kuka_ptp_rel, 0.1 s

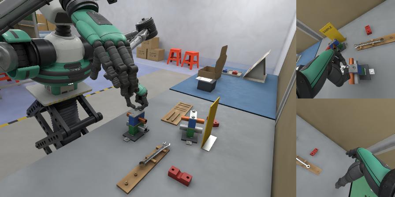R joints 114 43 -66 81 -109 92 -146, 631 -228 360, 0 0 -100, 100 0 0, 96, tips 15 -12 123, 21 106 124, 4 106 125, -13 107 122, -28 104 102. L joints 129 25 -115 118 71 -83 117, 485 48 127, 0 1 -100, -92 -40 0, 2, tips 18 -34 107, 19 -57 108, 6 -45 62, -10 -43 56, -22 -42 51. Torso joints 173. Base. Camera 889 -473 483, -51 76 -42, 81 58 6

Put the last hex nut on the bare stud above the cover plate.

R: PTP_REL {A1 -0.11, A2 0.10, A3 -0.01, A4 0.14, A5 0.00, A6 -0.06, A7 0.05}
L: PTP_REL {A1 0.29, A2 2.79, A3 -0.76, A4 1.49, A5 -1.73, A6 4.11, A7 -5.65}
L: GRIP(0.4)
